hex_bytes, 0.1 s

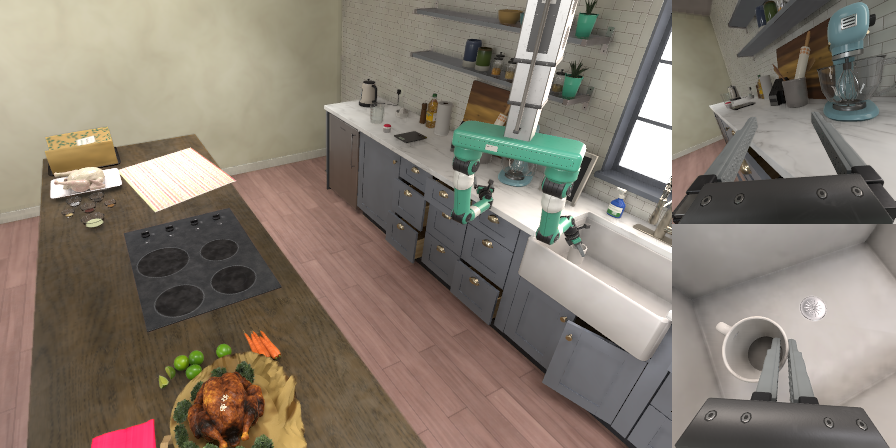R 1330 1365 1862, 59 81 -1, -1 -1 -100, 10. L 877 1145 2285, 18 -8 98, 98 10 -17, 80. Base. Camera 2190, 1 54 84, 100 -1 0

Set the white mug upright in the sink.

7E98408597EC7FD827FEC800800800800800800000800800800
